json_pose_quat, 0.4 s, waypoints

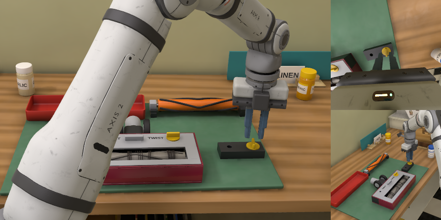R 602 -223 68, 0 -1 -100, 19 -98 1, 18. Base. Camera -309 -279 587, 85 24 -47, 29 -96 3
{"arm": {"position": [0.602, -0.223, 0.068], "rotation": [0.003, 0.995, 0.097, 0.001], "gripper": 0.018}, "base": [0.000, 0.000, 0.000]}

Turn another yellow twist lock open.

{"arm": {"position": [0.584, -0.178, 0.107], "rotation": [0.004, 0.996, -0.087, 0.002]}}
